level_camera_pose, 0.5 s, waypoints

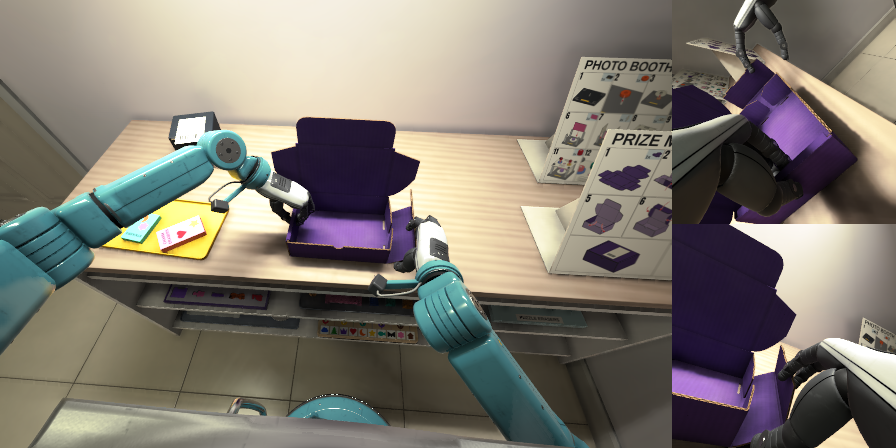R 140 473 285, -16 88 44, 42 -34 84, 67, tips 15 6 125, 23 87 126, 2 90 126. L -93 512 381, 1 100 7, -100 1 4, 3, tips 16 -35 123, 21 -52 125, 3 -54 124. Base. Head 5 54. Camera 564, 0 81 58, 100 0 0
R535618321484588544542466584067t500500500i500500500m500500500 L477628345501600507400501504003t500500500i500500500m500500500 B500500500 E500500

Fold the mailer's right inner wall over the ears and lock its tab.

R529620323497586551542455579065i495501499m506494500 L477630345501600506400501504000t508464482i499523488m501510495
